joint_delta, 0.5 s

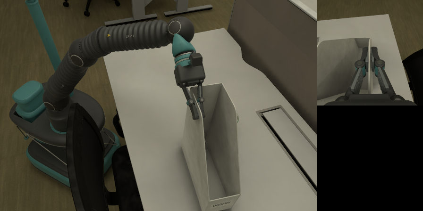R joints -7 30 40 -47 75 -126, 779 -77 992, 55 -64 -53, -76 -65 0, 3. Torso joints 152. Camera 878 -487 1508, -30 57 -76, 89 46 0

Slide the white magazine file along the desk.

R443413631435567620497
